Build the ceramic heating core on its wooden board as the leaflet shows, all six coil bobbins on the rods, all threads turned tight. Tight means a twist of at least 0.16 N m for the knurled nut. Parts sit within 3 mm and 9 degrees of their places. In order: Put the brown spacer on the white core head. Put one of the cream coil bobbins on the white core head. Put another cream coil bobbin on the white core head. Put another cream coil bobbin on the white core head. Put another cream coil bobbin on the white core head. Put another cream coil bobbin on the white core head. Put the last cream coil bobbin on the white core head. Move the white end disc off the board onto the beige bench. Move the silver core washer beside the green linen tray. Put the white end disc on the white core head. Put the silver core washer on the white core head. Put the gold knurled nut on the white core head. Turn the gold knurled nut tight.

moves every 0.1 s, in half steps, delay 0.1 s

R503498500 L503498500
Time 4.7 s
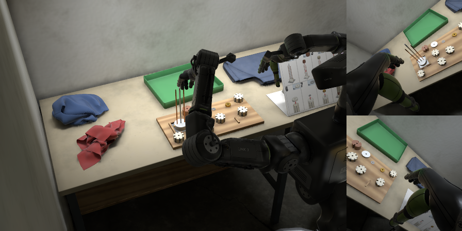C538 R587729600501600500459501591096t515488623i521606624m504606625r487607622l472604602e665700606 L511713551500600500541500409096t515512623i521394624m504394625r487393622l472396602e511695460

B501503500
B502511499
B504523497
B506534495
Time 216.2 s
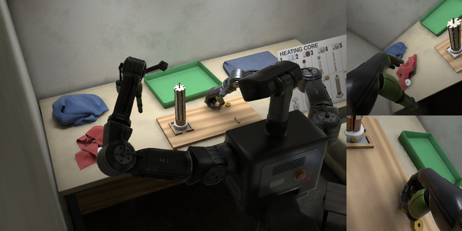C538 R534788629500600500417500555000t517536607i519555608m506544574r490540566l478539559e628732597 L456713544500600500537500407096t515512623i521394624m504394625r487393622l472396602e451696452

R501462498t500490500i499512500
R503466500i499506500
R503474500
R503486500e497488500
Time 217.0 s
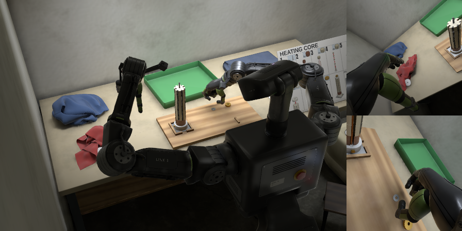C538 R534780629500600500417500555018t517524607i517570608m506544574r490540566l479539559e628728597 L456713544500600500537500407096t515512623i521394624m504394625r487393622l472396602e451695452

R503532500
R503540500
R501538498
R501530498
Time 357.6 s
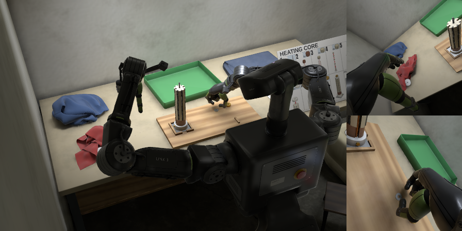C538 R537783627500600500417500555014t517527606i517568607m507543574r490540566l479539559e632729596 L456713543500600500537500407096t515512623i521394624m504394625r487393622l472396602e451695452

R503482500
hold
hold
hold
R503516500
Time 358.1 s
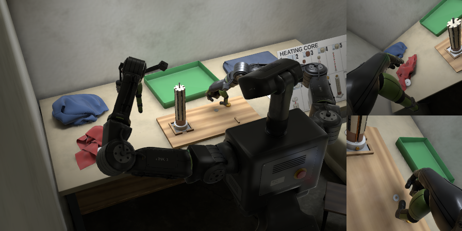C538 R537780627500600500417500555018t517524607i517570607m507543574r490540566l479539559e632727596 L456713544500600500537500407096t515512623i521394624m504394625r487393622l472396602e451695452

R503532500
R503540500
R501538498
R501530498
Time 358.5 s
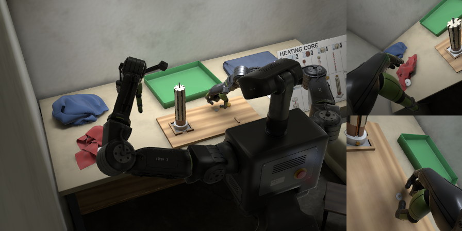C538 R537787627500600500417500555018t517524607i517570607m507543574r490540566l479539559e632732596 L456713544500600500537500407096t515512623i521394624m504394625r487393622l472396602e451695452

R503518500
R503506500
hold
hold
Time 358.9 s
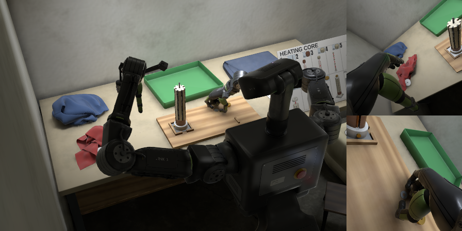C538 R537791627500600500417500555018t517524607i517570607m507543574r490540566l479539559e631733596 L456713543500600500537500407096t515512623i521394624m504394625r487393622l472396602e451695452

Rt500505500i500495500
hold
hold
Ri500495501
Rt500501500
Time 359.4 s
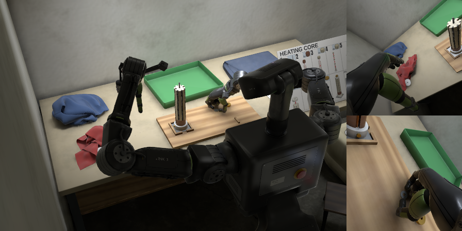C538 R537791627500600500417500555011t517528607i517565607m507543574r490540566l479539559e631733596 L456713544500600500537500407096t515512623i521394624m504394625r487393622l472396602e451695452

Rt500497500i501495500
Rt500496500i501494500
Ri501494500
Ri500495500
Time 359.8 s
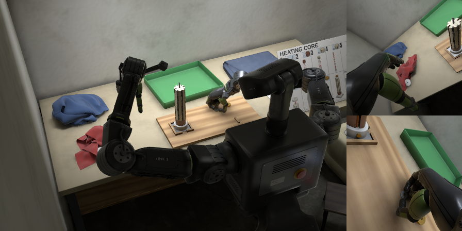C538 R537791627500600500417500555010t517526607i518559608m507543574r490540566l479539559e631733596 L456713544500600500537500407096t515512623i521394624m504394625r487393622l472396602e451695452

Ri500494500
Ri501494499
Rt500503499i500498498
Rt500505500i500498499
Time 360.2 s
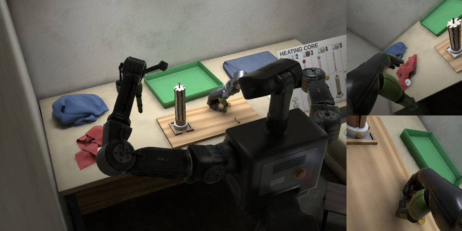C538 R537791627500600500417500555008t517525607i519552608m507543574r490540566l479539559e631733596 L456713544500600500537500407096t515512623i521394624m504394625r487393622l472396602e451695452

Ri500499500
Rt500505500
Rt500505500
Rt500505500
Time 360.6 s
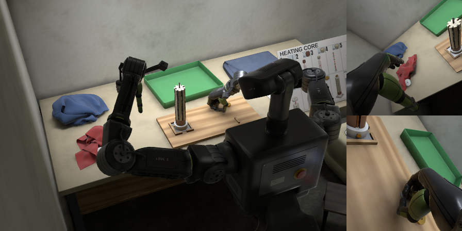C538 R537791627500600500417500555001t517531607i519551608m507543574r490540566l479539559e631733596 L456713544500600500537500407096t515512623i521394624m504394625r487393622l472396602e451695452

Rt500505500
Rt500505500
Rt500505500
Rt500505500
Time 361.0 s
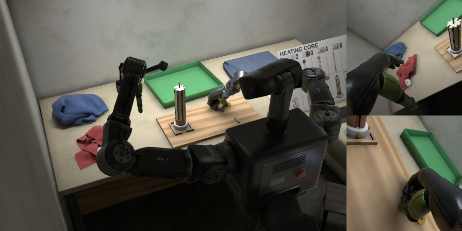C538 R537791627500600500417500555000t517537607i519551608m507543574r490540566l479539559e631733596 L456713544500600500537500407096t515512623i521394624m504394625r487393622l472396602e451695452

Rt500505500
Rt500501499i500498499
R503492500t501499499i500500499
R503480500t500493500i499507500
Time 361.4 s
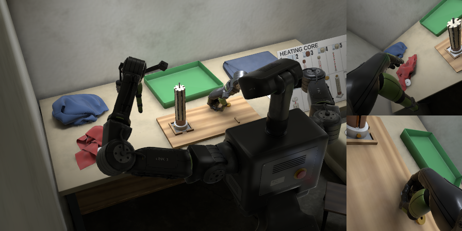C538 R537791627500600500417500555000t517540607i519552608m507543574r490540566l479539559e631733596 L456713544500600500537500407096t515512623i521394624m504394625r487393622l472396602e451695452

R501468498t500487500i498515500
R501460498t500486500i498517500e500476503
R503462500e500474500
R504466498
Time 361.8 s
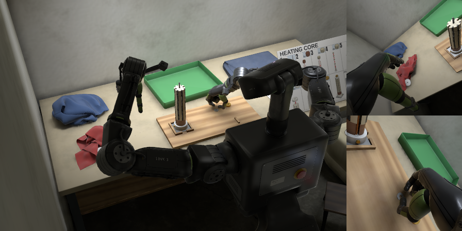C538 R537785627500600500417500555010t517529607i518565608m507543574r490540566l479539559e632730596 L456713544500600500537500407096t515512623i521394624m504394625r487393622l472396602e451695452

R504474498
R503486500
hold
hold
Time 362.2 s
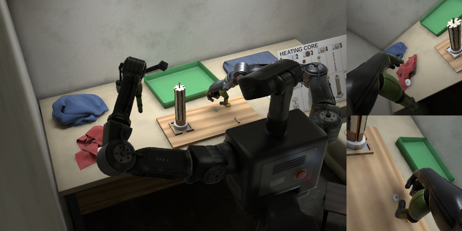C538 R538780627500600500417500555017t517524607i517570608m507543574r490540566l479539559e632727596 L456713544500600500537500407096t515512623i521394624m504394625r487393622l472396602e451695452

R501498498
R501508498
R501524498
R501536498
R501538498
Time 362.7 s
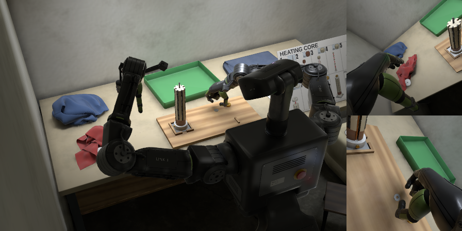C538 R537783627500600500417500555017t517524607i517570608m507543574r490540566l479539559e632728596 L456713543500600500537500407096t515512623i521394624m504394625r487393622l472396602e451695452

R501534498
R501524498
R501512498
R503504500
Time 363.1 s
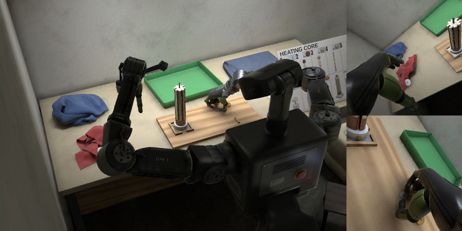C538 R537791627500600500417500555017t517524607i517570608m507543574r490540566l479539559e631732596 L456713544500600500537500407096t515512623i521394624m504394625r487393622l472396602e451695452

hold
hold
hold
Rt500505500i500495500
hold
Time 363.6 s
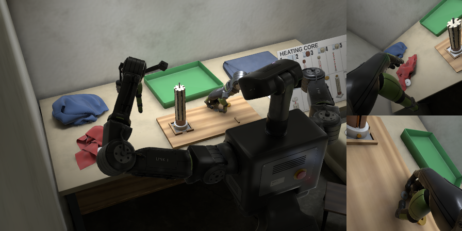C538 R537791627500600500417500555016t517525607i517569608m507543574r490540566l479539559e631733596 L456713544500600500537500407096t515512623i521394624m504394625r487393622l472396602e451695452

Ri501495500
Ri501495500
Rt500501500i501495500
Rt500501500i500495500
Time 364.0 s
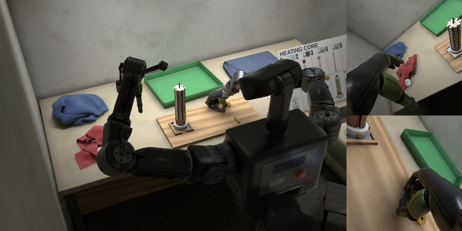C538 R537791627500600500417500555009t517529607i518563608m507543574r490540566l479539559e631733596 L456713544500600500537500407096t515512623i521394624m504394625r487393622l472396602e451695452

Rt500503500i500495500
Rt500504500i500495500
Rt500504500i501495500
Rt500504500i501495500
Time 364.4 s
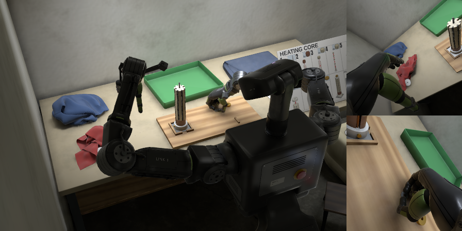C538 R537791627500600500417500555002t517533607i519557608m507543574r490540566l479539559e631733596 L456713544500600500537500407096t515512623i521394624m504394625r487393622l472396602e451695452

Rt500503500i501495500
Rt500503500i500496500
Rt500503500
Rt500503500
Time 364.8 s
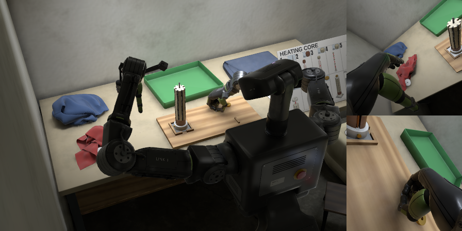C538 R537791627500600500417500555000t518537607i519552608m507543574r490540566l479539559e631733596 L456713544500600500537500407096t515512623i521394624m504394625r487393622l472396602e451695452

Rt500504500
Rt500505500
Rt500501499
Rt501503498i501496498m500500499r500500499l500500499
Rt501504497i501495497m500500497r500500497l500500497
R503492500t500502498i500497498m500500498r500500498l501500498
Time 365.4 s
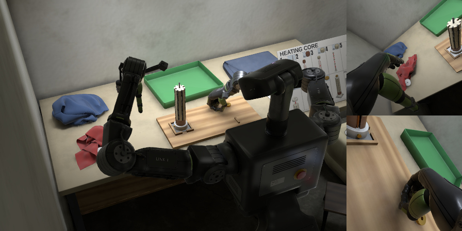C538 R537791627500600500417500555000t518540607i519551608m507543573r490540565l479539559e631733596 L456713544500600500537500407096t515512623i521394624m504394625r487393622l472396602e451695452

R503478500t500495500i499507500l501500500
R501466498t499488501i498516500m499500502r500500502l500500502
R502462497t499487500i497518500
R504462498t499489501i498513500
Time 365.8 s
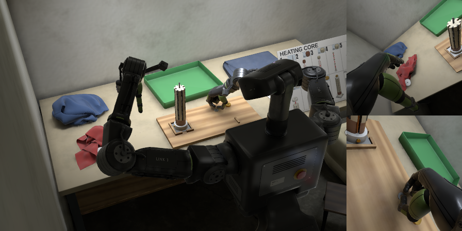C538 R537787627500600500417500555004t517533607i518561607m506543573r490540565l479539559e631731596 L456713544500600500537500407096t515512623i521394624m504394625r487393622l472396602e451695452

R503464500t500493501r500500501e497478500
R501474498t500497500m500500501
hold
R503496500
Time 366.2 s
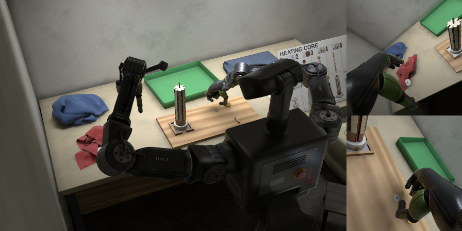C538 R537781627500600500417500555017t517524607i517570608m506543574r490540566l478539559e632727596 L456713544500600500537500407096t515512623i521394624m504394625r487393622l472396602e451695452

hold
hold
R503514500
R503532500
R503540500
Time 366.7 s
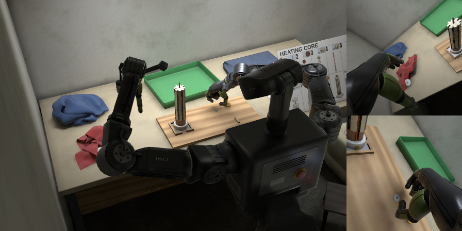C538 R537783627500600500417500555017t517524607i517570608m506543574r490540566l478539559e632728596 L456713543500600500537500407096t515512623i521394624m504394625r487393622l472396602e451695452

R503536500
R503528500
R503518500
hold
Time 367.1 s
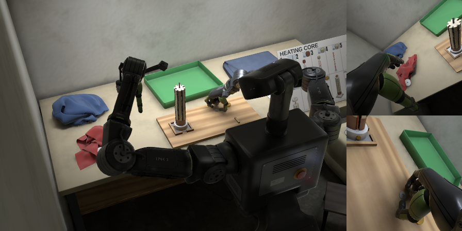C538 R537791627500600500417500555017t517524607i517570608m506543574r490540566l478539559e631733596 L456713544500600500537500407096t515512623i521394624m504394625r487393622l472396602e451695452

hold
hold
Rt501505500i501495500
hold
hold
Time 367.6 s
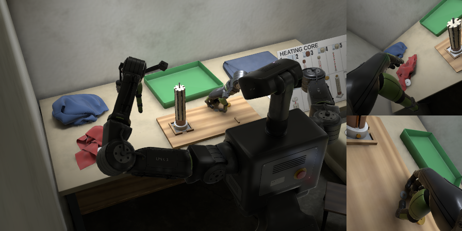C538 R537791627500600500417500555013t517527607i518567608m506543574r490540566l478539559e631733596 L456713544500600500537500407096t515512623i521394624m504394625r487393622l472396602e451695452

Ri500495500
Rt500501500i500495500
Rt499497500i500495500
Rt499496500i500495500
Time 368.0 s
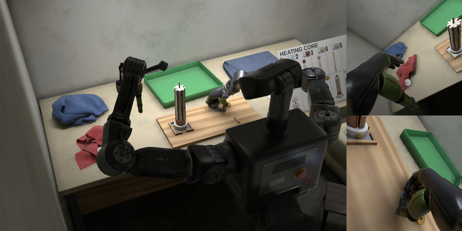C538 R537791627500600500417500555008t518529607i518562608m506543574r490540566l478539559e631733596 L456713544500600500537500407096t515512623i521394624m504394625r487393622l472396602e451695452

Ri501495500
Ri501495500
Ri501495500
Ri500495500
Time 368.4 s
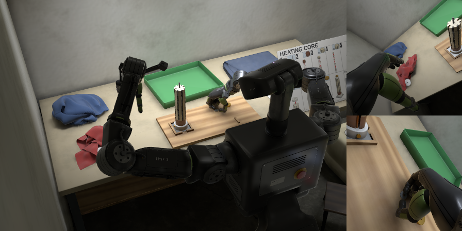C538 R537791627500600500417500555009t517526607i519556608m506543574r490540566l478539559e631733596 L456713544500600500537500407096t515512623i521394624m504394625r487393622l472396602e451695452

Ri500495500
Rt500503499i500498499m500501499
Rt501505500i501497500m500501500
Rt501505500
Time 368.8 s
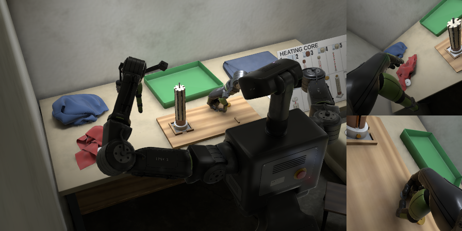C538 R537791627500600500417500555005t517528606i519552608m506543573r490540566l478539559e631733596 L456713544500600500537500407096t515512623i521394624m504394625r487393622l472396602e451695452

Rt501505500i500498500m500500501
Rt500505500
Rt500505500
Rt500505500
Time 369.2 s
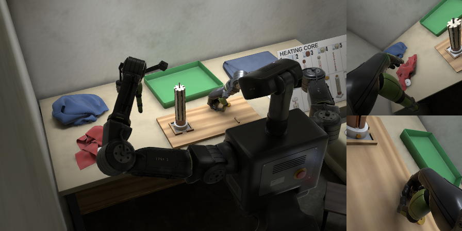C538 R537791627500600500417500555000t518534607i519551608m506543574r490540566l478539559e631733596 L456713544500600500537500407096t515512623i521394624m504394625r487393622l472396602e451695452

Rt500505500
Rt500505500
Rt500505500
Rt500505500
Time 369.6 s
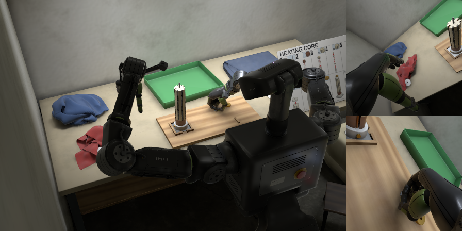C538 R537791627500600500417500555000t518539607i519551608m506543574r490540566l478539559e631733596 L456713544500600500537500407096t515512623i521394624m504394625r487393622l472396602e451695452

R501492498t500502500i500501500
R501480498t500495500i499508500
R501468498t499487500i498515499
R503462500t499484499i498516499
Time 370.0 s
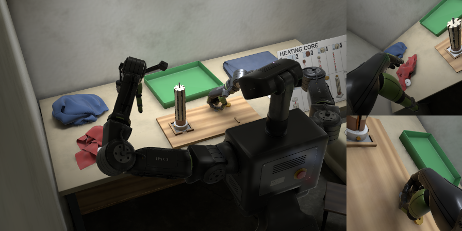C538 R537787627500600500417500555000t517536607i518559608m506544574r490540566l478539559e631731596 L456713544500600500537500407096t515512623i521394624m504394625r487393622l472396602e451695452

R504462498t500489499e502476501 Le502500501
R504464498t500494500
R503474500t500498500i500502500
R503486500
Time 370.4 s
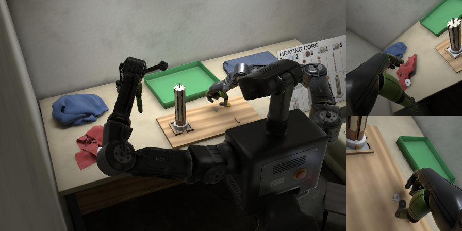C538 R537780627500600500417500555017t517524607i517570608m506544574r490540566l478539559e632727596 L456713543500600500537500407096t515512623i521394624m504394625r487393622l472396602e451695452

hold
hold
R501516498
R501532498
